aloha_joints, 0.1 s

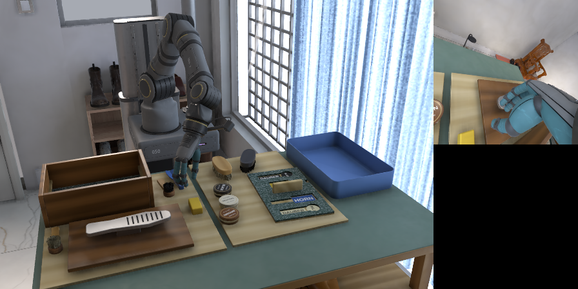R joints -25 30 -24 92 -28 42 76, 572 -24 127, 0 0 -100, 63 -78 0, 26, tips 13 19 104, 18 59 106, 3 57 105. Torso joints 509. Base. Camera 1516 -239 659, -87 27 -41, 31 95 -3
[-0.436, 0.532, -0.415, 1.606, -0.496, 0.736, 1.322, 0.32, 0.013, 0.019, 0.104, 0.018, 0.059, 0.106, 0.003, 0.057, 0.105, 0.509, 0.000, 0.000, 0.000]

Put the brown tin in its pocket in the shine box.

[-0.472, 0.610, -0.414, 1.512, -0.474, 0.817, 1.404, 0.74, 0.013, 0.001, 0.104, 0.018, 0.078, 0.106, 0.003, 0.077, 0.105, 0.509, 0.000, 0.000, 0.000]
